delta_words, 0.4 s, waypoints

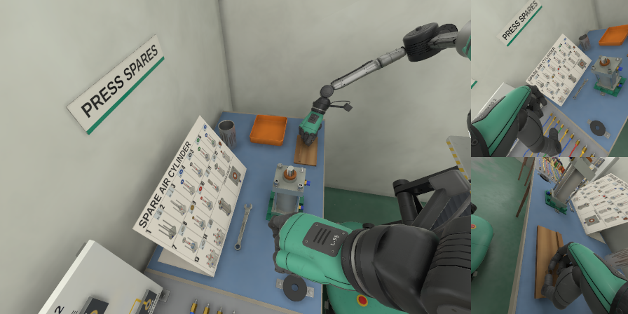R 262 726 709, 0 100 -2, -65 -1 -76, 2, tips 18 34 106, 19 58 108, 6 43 69, -10 40 61, -21 40 55. L 69 367 116, -1 100 0, 77 1 -64, 32, tips 16 -15 108, 16 -79 108, 6 -43 74, -10 -40 66, -21 -39 59. Base. Camera 729, -7 74 67, 100 10 0

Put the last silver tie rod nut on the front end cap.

R up 17 close 2t500504498i501494497m500500496r500501496l500500497 L right 0t500500500i500500500m500500500r500500500l500500500 B500500500
